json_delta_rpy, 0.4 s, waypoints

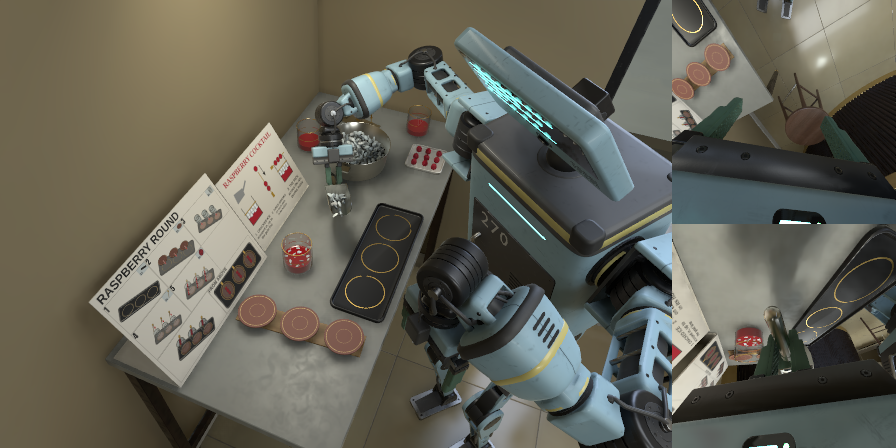R 286 -474 984, 18 57 -80, -95 31 0, 15. L 440 180 1248, 0 0 -100, 1 100 0, 110. Base. Camera 748 464 1970, -30 -61 -74, -90 44 1

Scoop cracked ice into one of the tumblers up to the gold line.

{"right": {"position": {"x": -0.6, "y": -0.9, "z": 0.1}, "rotation": {"roll": 0.1, "pitch": 0.0, "yaw": 0.0}, "grip": 0.00}, "left": {"position": {"x": 0.0, "y": 0.0, "z": -0.4}}}
